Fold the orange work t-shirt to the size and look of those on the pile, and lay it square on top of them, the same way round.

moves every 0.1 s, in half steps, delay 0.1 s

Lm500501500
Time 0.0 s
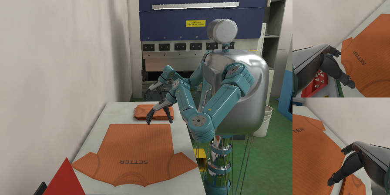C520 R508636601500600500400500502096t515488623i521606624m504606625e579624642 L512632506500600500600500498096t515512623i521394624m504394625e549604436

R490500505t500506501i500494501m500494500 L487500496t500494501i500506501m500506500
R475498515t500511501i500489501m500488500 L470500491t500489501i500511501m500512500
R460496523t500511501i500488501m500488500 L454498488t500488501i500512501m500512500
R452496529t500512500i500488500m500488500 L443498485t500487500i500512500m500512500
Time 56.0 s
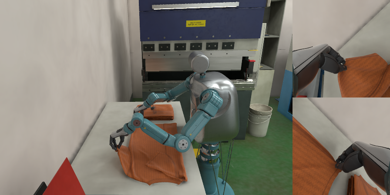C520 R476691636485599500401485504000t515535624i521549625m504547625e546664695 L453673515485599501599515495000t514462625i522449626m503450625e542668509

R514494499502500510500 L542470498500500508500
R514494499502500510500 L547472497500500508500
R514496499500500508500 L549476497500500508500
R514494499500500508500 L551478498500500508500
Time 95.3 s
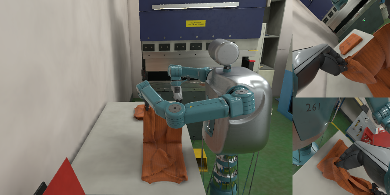C520 R544634558501597523495523403000t514542625i517556625m504554625e550594640 L495634560499598517500517402000t516465624i522454624m507453625e528605468

R498500528 L498500528 B498514500
R500500527 L498500526 B498513500
R498500526 L498500526 B499512500
R497500524 L498498526 B499511500
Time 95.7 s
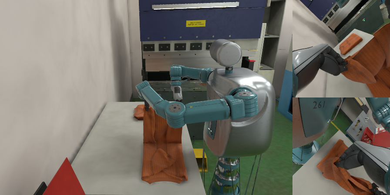C520 R544634558501597523495524403000t514542625i517556625m504554625e556595639 L495634560499598517501517402000t516465624i522454624m507453625e529604468

R498500523 L497500524 B499511500
R499500521 L499500521 B499511500
R499500521 L501500520 B499510500
R498500520 L498500520 B499510500
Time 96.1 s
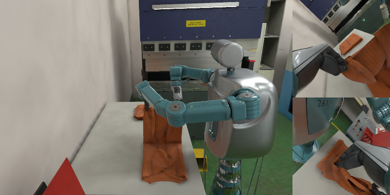C520 R544634558501597523495523403000t514542625i517556625m504554625e560595638 L495634560499598517500517402000t516465624i522454624m507453625e529603468

R499500518 L498500520 B499509500
R499498516 L499500516 B499508500
R499498516 L499500516 B499508500
R499500516 L499500516 B500507500
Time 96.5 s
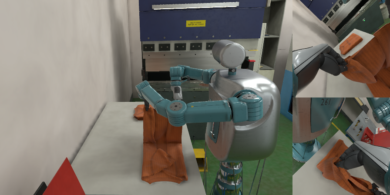C520 R544634558502597523495524403000t514542625i517556625m504554625e564595637 L495634560499598517500517402000t516465624i522454624m507453625e530603469

R499500513 L499500513 B500506500
R498500511 L499500513 B499505500
R499500510 L499498510 B499505500
R500500508 L500498508 B500505500
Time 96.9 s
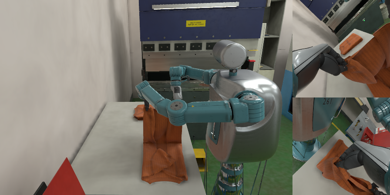C520 R544634558501597523495524403000t514542625i517556625m504554625e566595636 L495634560499598517501517402000t516465624i522454624m507453625e531602469

R499500507 L500500506 B500504500
R499500507 L499500504 B500502500
L500500506 B500502500
R502500504
